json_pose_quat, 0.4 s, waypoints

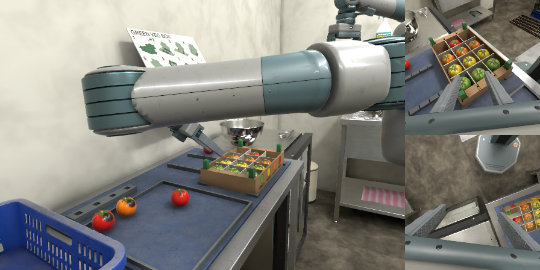R 490 -254 381, 0 0 -100, 0 100 0, 128. L 539 304 143, 4 -74 -67, -100 -6 0, 58. Base. Camera -190 709 405, 87 -43 -24, -45 -89 -5
{"right": {"position": [0.490, -0.254, 0.381], "rotation": [0.001, 0.000, -1.000, 0.000], "gripper": 0.128}, "left": {"position": [0.539, 0.304, 0.143], "rotation": [0.277, 0.665, -0.628, 0.294], "gripper": 0.058}, "base": [0.000, 0.000, 0.000]}

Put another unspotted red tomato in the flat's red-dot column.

{"left": {"position": [0.480, 0.465, 0.093], "rotation": [0.234, 0.733, -0.561, 0.306]}}
